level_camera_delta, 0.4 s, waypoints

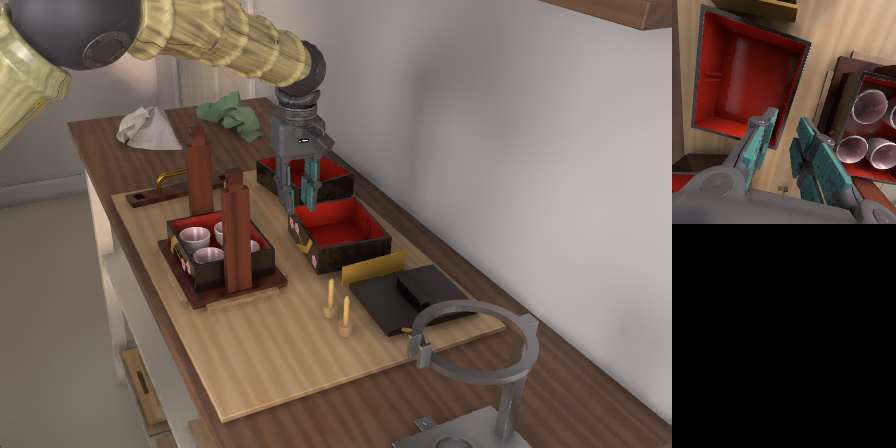R -47 552 1074, 0 100 0, -93 0 -37, 28. Base. Camera 1517, 2 49 87, 100 -4 0

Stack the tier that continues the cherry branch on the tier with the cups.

R501555500501500501500 B500500500
